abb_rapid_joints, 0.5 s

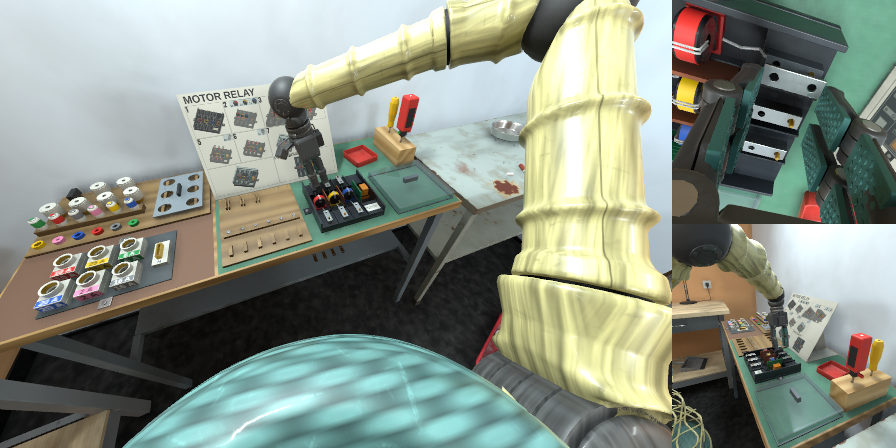R joints 127 27 57 106 -69 -80 -33, 702 -87 72, 3 -23 -97, 99 15 0, 41. Torso joints 435. Camera 128 -18 482, 66 -15 -74, -22 -98 0
MoveAbsJ [126.6,26.7,56.5,106.0,-68.8,-80.5,-32.7], vmax, fine, tool0;
g_MoveTo 40.5;
Set_torso [435.0];

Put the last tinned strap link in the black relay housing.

MoveAbsJ [126.1,26.4,55.9,106.2,-69.4,-79.6,-32.2], vmax, fine, tool0;
g_MoveTo 31.0;
